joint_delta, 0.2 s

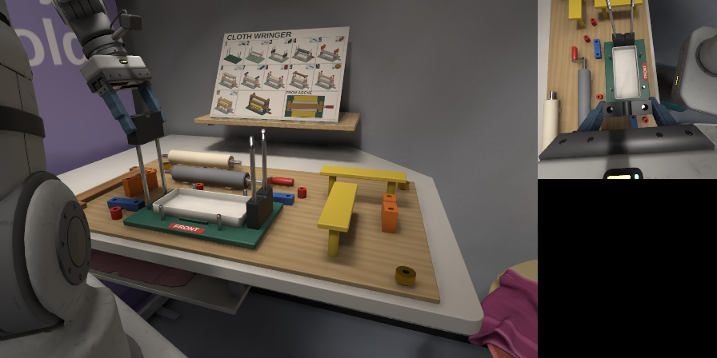R joints -54 10 112 -22 76 -47, 349 262 195, 13 -43 -89, -94 -33 2, 76. Torso joints 380. Camera 41 -282 299, 73 58 -36, 62 -79 -2

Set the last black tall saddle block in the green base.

R500512515497475511489
